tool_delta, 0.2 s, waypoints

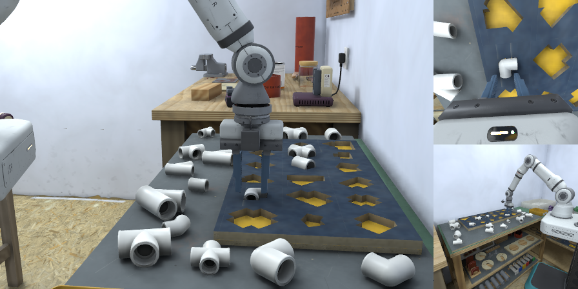R 61 283 828, 0 100 0, 99 0 -14, 36. Base. Camera 349, 0 24 97, 100 1 0

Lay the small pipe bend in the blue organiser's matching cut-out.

R482480474500500502505
